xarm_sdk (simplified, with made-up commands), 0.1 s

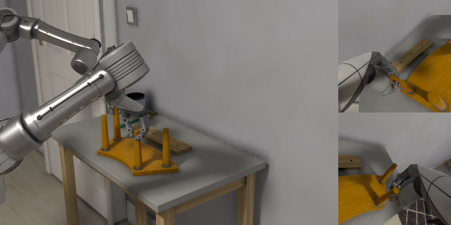R 572 -112 144, 0 1 -100, 66 -75 -1, 10, tips 17 40 133, 26 67 135, 6 65 136, -11 61 131. L 642 149 144, -1 1 -100, -100 10 1, 11, tips 17 -41 133, 24 -67 135, 5 -68 135, -11 -63 131. Base. Camera -197 -1369 745, 55 76 -34, 81 -59 -2
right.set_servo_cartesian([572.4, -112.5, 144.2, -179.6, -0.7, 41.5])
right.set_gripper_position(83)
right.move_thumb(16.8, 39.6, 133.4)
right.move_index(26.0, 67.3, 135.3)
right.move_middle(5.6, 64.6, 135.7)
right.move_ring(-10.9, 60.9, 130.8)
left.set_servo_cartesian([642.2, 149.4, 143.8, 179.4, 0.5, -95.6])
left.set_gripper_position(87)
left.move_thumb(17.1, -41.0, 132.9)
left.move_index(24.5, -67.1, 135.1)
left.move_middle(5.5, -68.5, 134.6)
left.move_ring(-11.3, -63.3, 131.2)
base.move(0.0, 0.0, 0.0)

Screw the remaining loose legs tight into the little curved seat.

right.set_servo_cartesian([573.5, -111.5, 144.4, -179.9, 0.0, 20.7])
right.set_gripper_position(0)
right.move_thumb(18.8, 61.6, 123.9)
right.move_index(23.4, 53.8, 130.8)
right.move_middle(5.6, 56.6, 132.1)
right.move_ring(-10.9, 60.8, 130.9)
left.set_servo_cartesian([643.4, 151.9, 143.6, 179.7, 0.1, -117.5])
left.set_gripper_position(0)
left.move_thumb(18.6, -62.1, 123.8)
left.move_index(23.1, -53.0, 130.1)
left.move_middle(5.8, -62.0, 132.0)
base.move(-0.1, 0.0, 0.0)
